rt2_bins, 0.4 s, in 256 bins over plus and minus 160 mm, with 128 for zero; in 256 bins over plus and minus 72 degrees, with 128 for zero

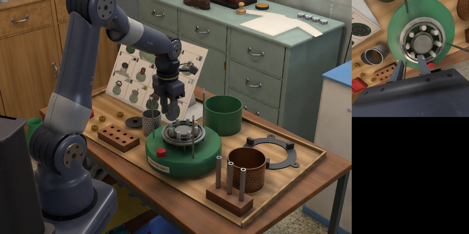R 463 -151 164, 1 0 -100, -57 -82 0, 38. Base. Camera -803 -616 946, 81 28 -51, 32 -95 -2

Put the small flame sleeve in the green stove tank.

0 170 173 128 128 128 128 55 128 128 128
